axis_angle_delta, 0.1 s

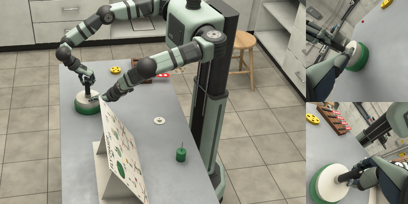R 500 -180 150, -1 1 -100, -94 33 1, 18, tips 12 22 104, 20 54 106, 5 51 105, -8 34 52. L 444 -82 49, 3 -4 -100, -48 87 -5, 25, tips 47 -87 62, 23 -120 81, 4 -129 85, -15 -122 82. Base. Camera 941 1390 1292, -36 -70 -61, -90 43 4

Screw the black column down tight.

right position: 0.3 -0.1 0.0; rotation: 0.00 0.00 -1.00 28.5; gripper: 0.4; thumb: 0.3 0.8 -0.2; index: -0.1 -0.6 -0.2; middle: 0.0 -0.4 -0.2; ring: 0.0 0.0 -0.2
left position: -0.2 0.4 -0.8; rotation: 0.84 0.55 -0.03 2.8; gripper: 1.0; thumb: 0.0 0.0 0.0; index: 0.0 0.0 0.0; middle: -0.1 1.7 1.5; ring: 0.0 0.1 0.0
base: 0.0 0.0 0.0
